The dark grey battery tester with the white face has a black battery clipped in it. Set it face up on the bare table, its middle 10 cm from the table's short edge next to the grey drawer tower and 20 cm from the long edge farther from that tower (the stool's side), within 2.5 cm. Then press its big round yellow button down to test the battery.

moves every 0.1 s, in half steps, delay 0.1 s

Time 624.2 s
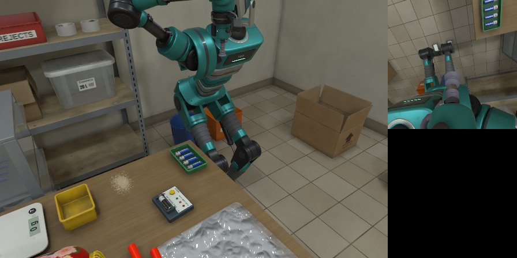C534 R518568456500600500414500449040e449531462

hold
R495506490500504500500
R487516475500508500500
R478526456500512500500
R472534439500514500500
R466542427500516500500
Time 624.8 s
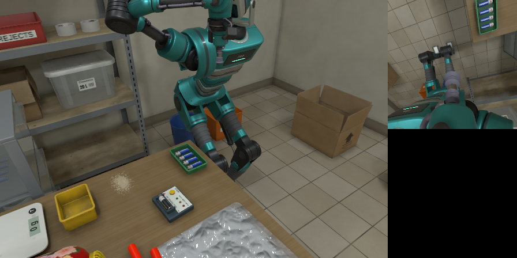C534 R515572449500600500411500455040e446535460

R461548421500518500500
R460550419499520502500
R460550417498520501500
R460552417498520499500
R460552417498522499500
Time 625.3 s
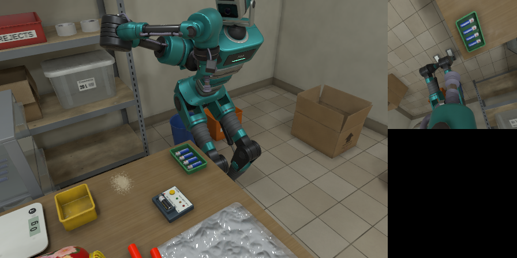C534 R504585427500600500404501472040e441548455

R460552417499524502500
R462554418499522502500
R461556420498522501500
R461556420498522499500
R463558422498522499500
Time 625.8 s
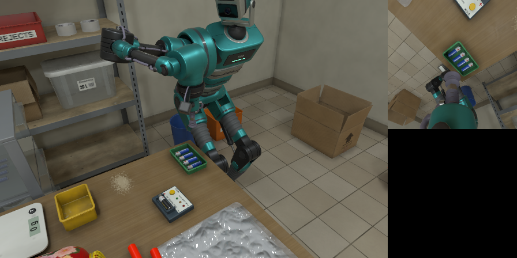C534 R493601404500600501400500493040e440555451

R463560422498522501500
R464562425498522501500
R466566425498520499500
R471566435498518499500
R479562452496516499500
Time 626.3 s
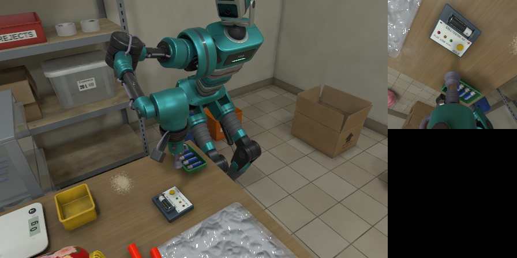C534 R482619384500600501401500513040e446558443

R486550469496514499500
R495538482498512499500
R498524491498508499500
R501508498498504499500
R500500500
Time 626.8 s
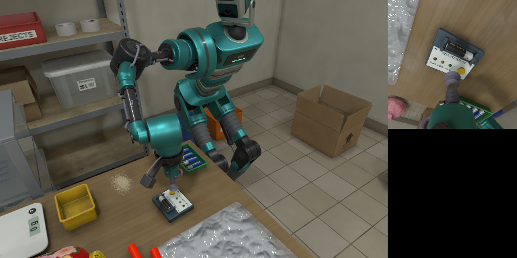C534 R480629378500600500403500524040e451562438

hold
R501500498500500500460
R502508501
R505518504
R505528504
R503536503
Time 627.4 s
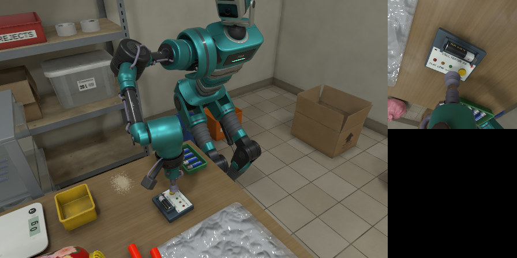C534 R480631378500600500403500524000e451563438

R501534502
R499526502
R500520500
R500520500
R500514500
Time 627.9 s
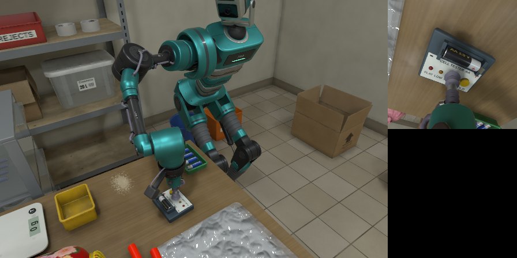C534 R480639379500600500403500524000e452566437

R500506500
hold
hold
R497494503
R493480508
R484468525
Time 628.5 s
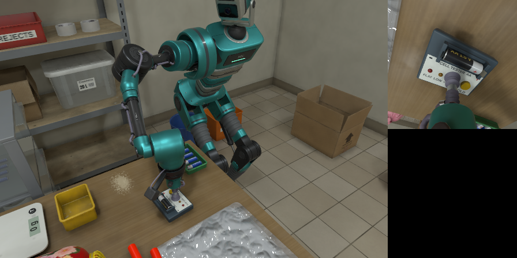C534 R480640379500600500403500524000e452566437

R473464540
R460470557
R455478568e417562569
R462490566502498501500e426634566
R469502555e457664558
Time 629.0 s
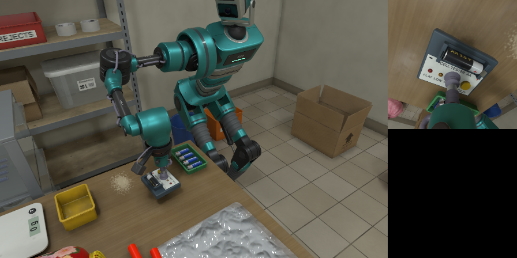C534 R471632393501600499403501524000e436571450

R469508549e485636550
R464516552501502502500e489586551
R467526548e483542551
R476528532e485514537
R487526517e490498520
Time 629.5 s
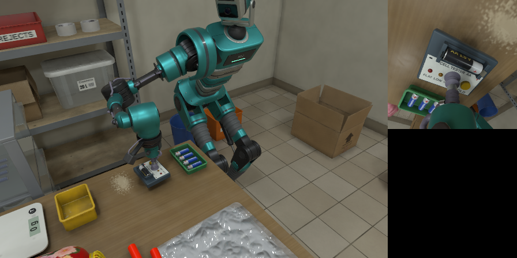C534 R463637406501600500403501524000e429602465

R494522507e495498509
R497516503e499502504
R499510502
hold
R500504500
hold
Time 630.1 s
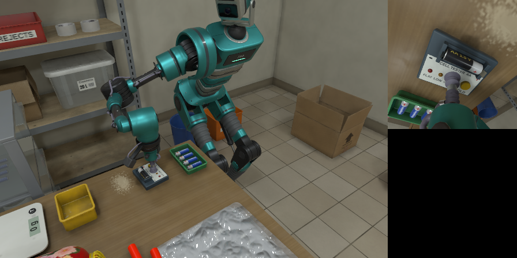C534 R462641408500600500403500524000e427602468

R500504500500500500530
R500502500
R500500500
R500496500
R500494500
R500490500
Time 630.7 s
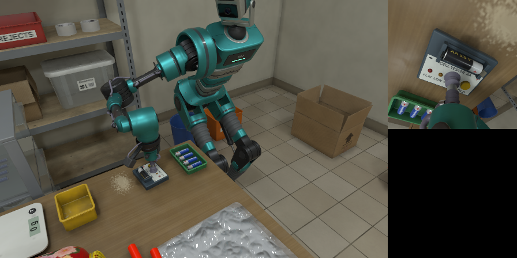C534 R462640408500600500403500524040e427602468

R500484500
R496484507
R492490514
R491502516
R492512512e494498513
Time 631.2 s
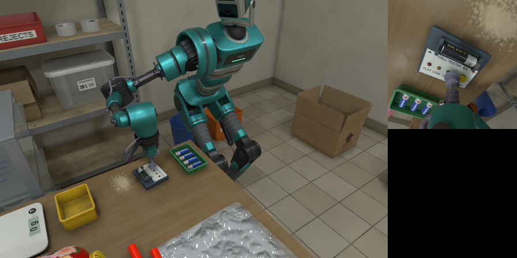C534 R461637409500600500403500524040e427603470

R496518505e493492508
R499522502e497494503
R500522500
R500520500
R499514502
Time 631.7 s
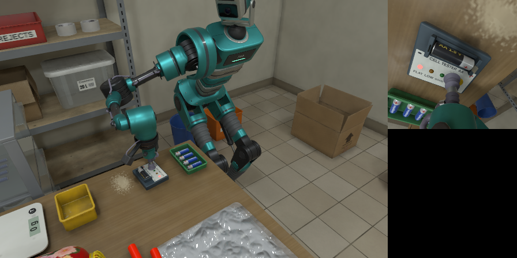C534 R460641411500600500403500524040e426602472

hold
hold
R499486502
R499462504
R501438504
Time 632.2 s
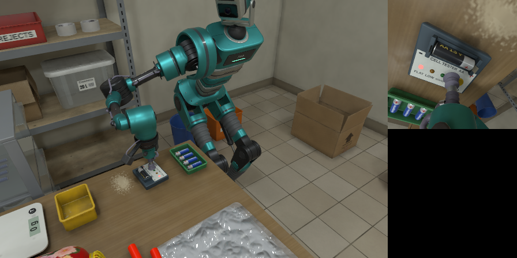C534 R460640411500600500403500524040e426602472

R503420505e494470492
R504414507e492460491
R505416512e498464487
R505430512e499470489
R503450511e500478492
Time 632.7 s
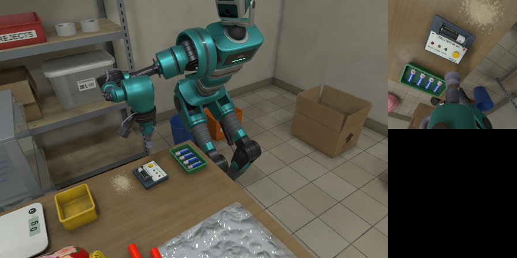C534 R461618413500600499403501524040e425595470

R502474507e499486498
Re501492496
hold
hold
hold
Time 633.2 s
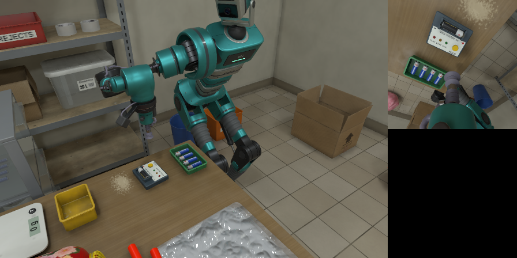C534 R461613414500600500403500524040e424592469

hold
hold
hold
hold
hold
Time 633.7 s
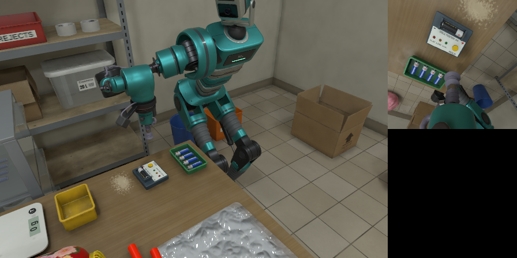C534 R461613414500600500403500524040e424592469

done
